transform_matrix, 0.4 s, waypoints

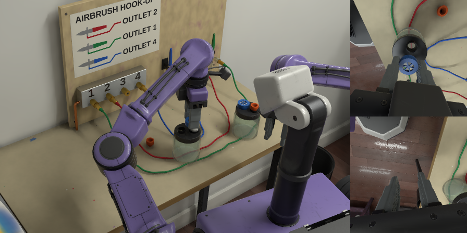R 321 -180 141, 0 -1 -100, 86 51 0, 35. L 483 -11 134, 0 0 -100, 97 -22 0, 35. Base. Camera -520 577 1023, 70 -37 -61, -44 -90 5
right matrix: -0.509 0.861 0.001 0.321 0.861 0.509 -0.008 -0.180 -0.007 -0.003 -1.000 0.141; gripper: 0.035
left matrix: 0.224 0.975 0.001 0.483 0.975 -0.224 -0.003 -0.011 -0.003 0.002 -1.000 0.134; gripper: 0.035
base: 0.000 0.000 0.000

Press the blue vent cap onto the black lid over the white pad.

left matrix: 0.225 0.974 -0.002 0.481 0.974 -0.225 0.004 -0.020 0.003 -0.003 -1.000 0.120; gripper: 0.000
